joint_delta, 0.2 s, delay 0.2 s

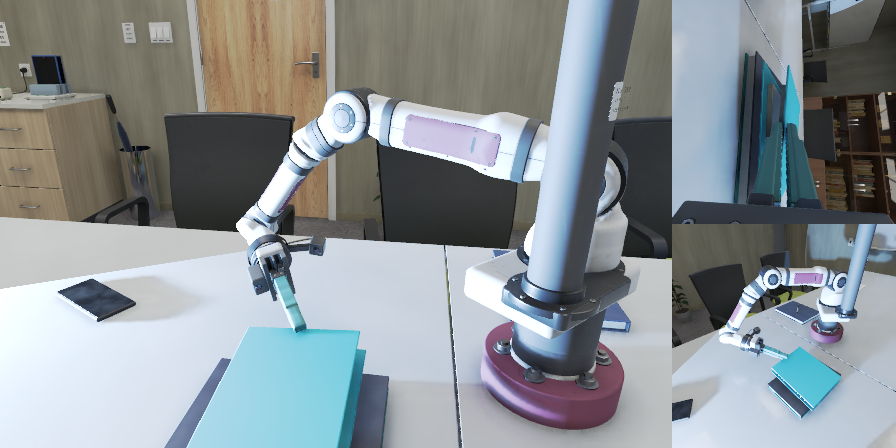R joints -24 75 68 -11 133 -104, 217 256 71, -94 22 -25, -18 28 94, 4. Camera -272 532 436, 77 -53 -36, -57 -82 -1

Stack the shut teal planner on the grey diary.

R506551452482533463496
